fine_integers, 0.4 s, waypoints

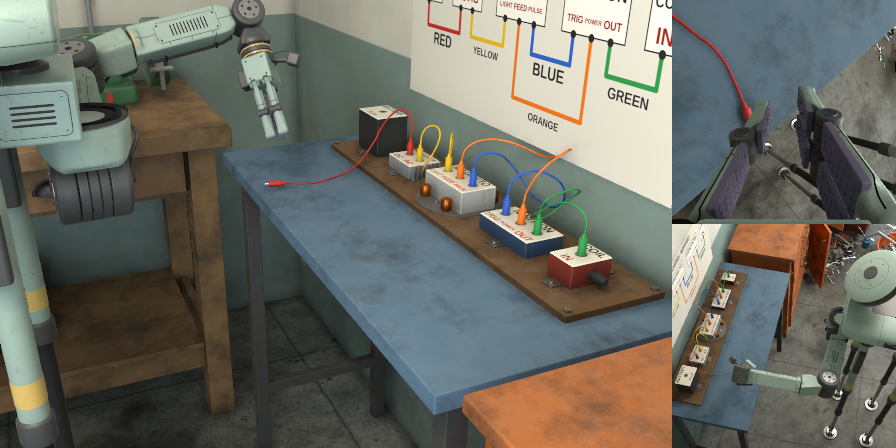R 591 294 121, 8 -57 -82, -46 -75 48, 23. Base. Camera 235 -1085 542, 30 86 -41, 94 -33 -1
59101,29389,12134,24859,-5749,2974,2272,0,0,0

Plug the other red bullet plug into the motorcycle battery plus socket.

58576,29289,9528,29020,-4738,-250,2274,-7,2,0
